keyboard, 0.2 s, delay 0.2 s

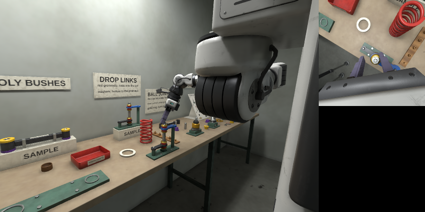R 24 196 766, -38 93 1, 5 1 100, 42. Base. Camera 1119, 0 15 99, 100 -2 0

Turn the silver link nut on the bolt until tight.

> d1 i1 q14 l2 x12
